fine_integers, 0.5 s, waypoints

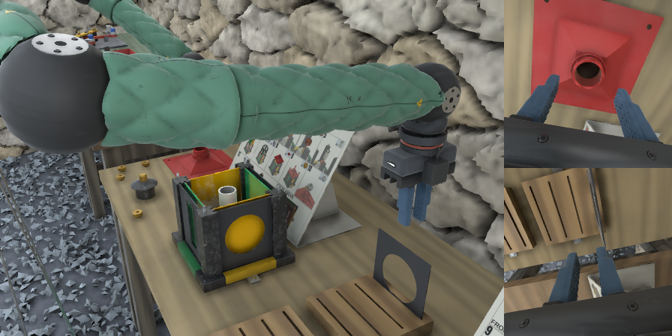R 781 -733 240, 0 0 -100, 100 -2 0, 22. L 726 122 113, 0 0 -100, 100 -1 0, 68. Camera 250 -1220 660, 40 81 -43, 89 -46 -4
78090,-73327,23968,-22399,-21995,-70,2199,72593,12177,11317,22318,22102,65,6760

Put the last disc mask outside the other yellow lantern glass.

80450,-69874,16052,-22410,-22010,-63,2199,72666,12146,11271,22319,22110,67,6760
